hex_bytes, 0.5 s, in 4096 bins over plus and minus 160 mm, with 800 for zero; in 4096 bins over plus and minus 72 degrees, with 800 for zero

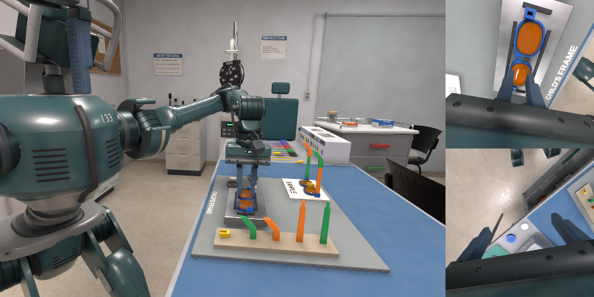R -188 -5 228, 0 100 0, 57 0 82, 110. L 68 249 608, 0 100 1, -100 0 9, 22. Base. Camera 300, 1 23 97, 100 -3 0

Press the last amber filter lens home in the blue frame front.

8008008008008008000008077FE810800800800CD1800800800
